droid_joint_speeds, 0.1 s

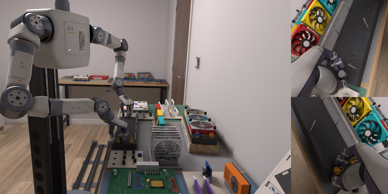R joints 22 34 -66 105 32 -47 2, 387 -28 845, 0 0 -100, 50 86 0, 25, tips 15 27 124, 24 66 125, 6 66 125, -10 40 66, -21 39 60. L joints -8 83 -67 120 -42 -30 105, 239 337 845, 0 0 -100, -94 34 0, 25, tips 15 -26 124, 24 -66 126, 7 -67 125, -10 -40 66, -21 -39 60. Torso joints 860. Base. Camera 888 -906 1299, -37 90 -22, 92 39 3

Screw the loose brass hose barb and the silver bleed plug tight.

[-0.09, 0.05, 0.02, 0.00, -0.05, 0.23, -0.03, 0.84, 0.001, 0.025, 0.000, 0.000, -0.025, 0.000, 0.000, -0.026, 0.000, 0.000, 0.000, 0.000, 0.000, 0.000, 0.000, -0.13, -0.01, 0.04, -0.05, -0.49, -0.08, 0.40, 0.83, 0.000, -0.018, 0.000, 0.000, 0.030, 0.000, 0.000, 0.025, 0.000, 0.000, 0.000, 0.000, 0.000, 0.000, 0.000, 0.000, 0.000, 0.000, 0.00]
